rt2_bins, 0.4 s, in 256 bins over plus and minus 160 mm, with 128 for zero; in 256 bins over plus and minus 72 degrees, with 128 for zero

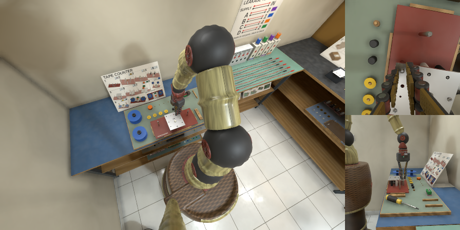R 453 -101 900, 0 0 -100, -99 -11 0, 14. Camera 35 159 1728, 43 -23 -87, -47 -88 0

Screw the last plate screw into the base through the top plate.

0 124 126 127 128 128 214 228
